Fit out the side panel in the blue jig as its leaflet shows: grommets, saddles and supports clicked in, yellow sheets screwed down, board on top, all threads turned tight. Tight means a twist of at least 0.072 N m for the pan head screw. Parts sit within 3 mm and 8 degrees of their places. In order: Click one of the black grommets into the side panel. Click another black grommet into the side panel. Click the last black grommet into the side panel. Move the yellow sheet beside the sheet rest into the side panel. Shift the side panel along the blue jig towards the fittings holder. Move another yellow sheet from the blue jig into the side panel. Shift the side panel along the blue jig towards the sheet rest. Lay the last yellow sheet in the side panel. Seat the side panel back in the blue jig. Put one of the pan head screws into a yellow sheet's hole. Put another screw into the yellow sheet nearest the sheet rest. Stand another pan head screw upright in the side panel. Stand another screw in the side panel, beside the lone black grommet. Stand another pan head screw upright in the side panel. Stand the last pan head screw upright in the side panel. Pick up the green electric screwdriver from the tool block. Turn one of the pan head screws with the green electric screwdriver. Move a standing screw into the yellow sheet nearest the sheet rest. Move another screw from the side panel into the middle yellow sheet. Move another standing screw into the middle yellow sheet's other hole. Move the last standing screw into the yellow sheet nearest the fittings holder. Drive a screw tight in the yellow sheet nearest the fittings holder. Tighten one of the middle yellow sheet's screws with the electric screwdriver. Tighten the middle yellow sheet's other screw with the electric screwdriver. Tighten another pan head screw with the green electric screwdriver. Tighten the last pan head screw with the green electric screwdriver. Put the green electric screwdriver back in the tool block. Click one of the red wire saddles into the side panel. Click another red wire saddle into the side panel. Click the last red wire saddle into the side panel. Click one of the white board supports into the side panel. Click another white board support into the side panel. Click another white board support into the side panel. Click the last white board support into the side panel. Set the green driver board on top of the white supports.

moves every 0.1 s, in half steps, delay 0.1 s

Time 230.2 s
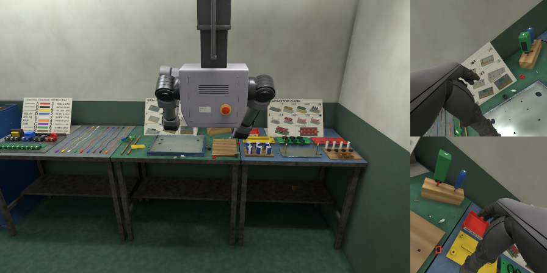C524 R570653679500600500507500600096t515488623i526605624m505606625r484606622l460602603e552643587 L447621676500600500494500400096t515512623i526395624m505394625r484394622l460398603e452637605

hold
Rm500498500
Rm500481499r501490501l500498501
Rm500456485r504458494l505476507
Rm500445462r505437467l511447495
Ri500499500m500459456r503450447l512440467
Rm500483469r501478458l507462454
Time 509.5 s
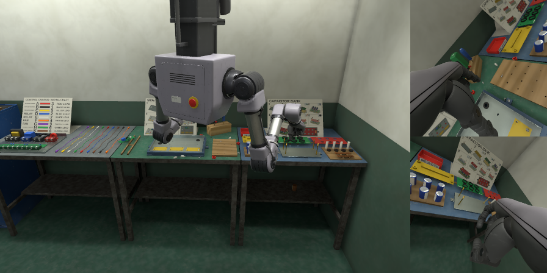C524 R620651572500600500556500583011t515528608i522565609m505543574r489540566l473538559e565643496 L491651658499600500444500417069t515512623i525399626m505456574r489460566l473463560e443643578

hold
hold
hold
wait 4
L517522513497486495500t500495501i500498499
L535544526495472488500t500491502i500501500
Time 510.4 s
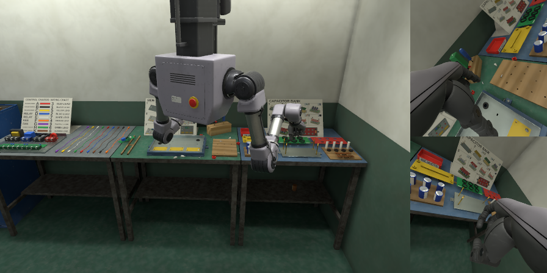C524 R621651572500600500556500583011t515528608i522565609m505543574r489540566l473538559e565643496 L492651658500600500444500417069t515512623i525399626m505456574r489460566l473462560e443643578

L544552528495468486500t500488501i500504499
L542552528497468489500t500488500i500506499
L540552529495468488500t500489495i500506499
L540550529495468488500t500490490i500507497
L540550527497468489500t500490487i499508493
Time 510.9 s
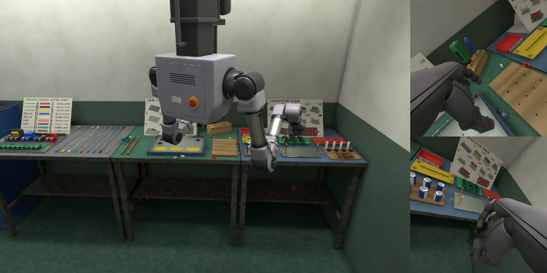C524 R621651571500600500556500583011t515528608i522565609m505543574r489540566l473538559e565643496 L503664665511599496470499405048t515496624i525408626m505456574r489460566l473463560e458644575

L542552528497468487500t500490488i499509488
L542554528495468486500t500490493i500509487
L540552529495468488500t500490497i499509491
L540550527497468489500t500490499i499510496
L542552528497466489500t500490500i499510499
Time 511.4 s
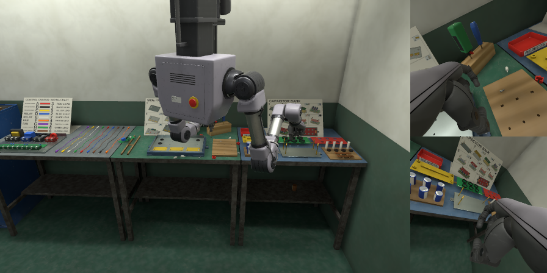C524 R621651572500600500556500583011t515528608i522565609m505543574r489540566l473538559e565643496 L514678673524597496499496400024t516480609i524423611m505456574r489460566l473463560e469642577

L542552528495466486500i499510500
L540552527495468486500t500502500i500502499
L530552520498476491500t501496497i500509496m500500498r500500498l500500498
L518546511499486496500t500506500i500503500m500500501r500500499l500500499
L508528502t500501500i500503501m500500501l500500501
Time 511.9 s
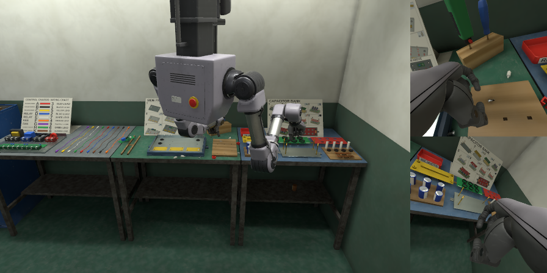C524 R621651572500600500556500583011t515528608i522565609m505543574r489540566l473538559e565643496 L525692680535594500526490404011t516472608i523435608m505456574r489460566l473463559e478637583

L502510501t499499501m500500501r500500501l500500501
hold
Lt500496499i499505498m500500499
L499502502500498500500t500499500i500501500
L506514508500494500500i500499500
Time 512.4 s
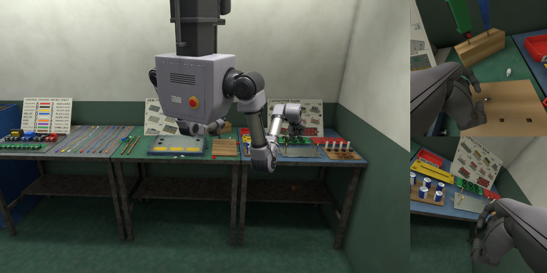C524 R621651572500600500556500583011t515528608i522565609m505543574r489540566l473538559e565643496 L526696680536593501529490405007t515470608i522439609m505456574r489460566l473462559e479637584

L512526511501492498500t500500501i500497501
L512532509m500500501
L505534503500498500500
L499526502
L498516499
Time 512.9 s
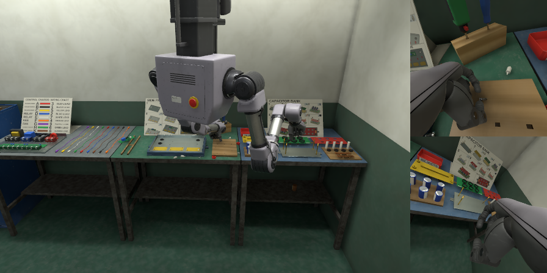C524 R621651572500600500556500583011t515528608i522565609m505543574r489540566l473538559e565643496 L528703682536593502533490406007t515469609i522438609m505456574r489460566l473462559e482634588

L498508499
hold
Lt500498500i500501501
Lt500495500i500504501
Li500504500
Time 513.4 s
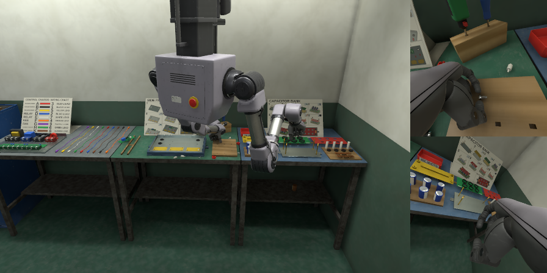C524 R621651572500600500556500583011t515528608i522565609m505543574r489540566l473538559e565643496 L528705683536593503533490406006t515469609i522439609m505456575r489460566l473462559e482634589

L501504496t500496500i499505500
Lt500497500i499505500
Li500505500
Lt500497500i500501500
Lt501500499i500501499m500500499r500500499
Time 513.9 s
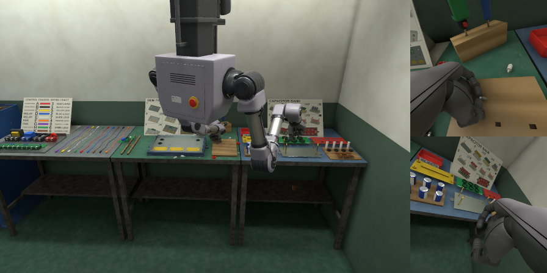C524 R621651572500600500556500583011t515528608i522565609m505543574r489540566l473538559e565643496 L528705683536593503533490406000t515464608i522444610m505456575r489460566l473462559e482634589

Lt501499499i500502498m500500497r500500497l500500498
Lt501499499i500503498
Li500503499m500500497r500500497l500500497
Lt500498500m500500497r500500497
Lm500500497l500500498
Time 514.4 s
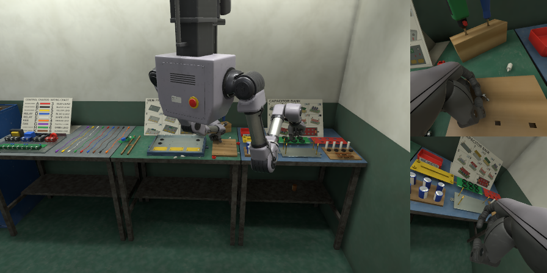C524 R621651571500600500556500583011t515528608i522565609m505543574r489540566l473538559e565643496 L528705682536593502533490406000t516462607i521448608m505456571r489460562l473462557e482634589

L500498500m500500497r500499498l500499498
L500492500i500501500
L500484500t500499500
L500486500
Lt499499501i500500502m500500507r500501506l500501505
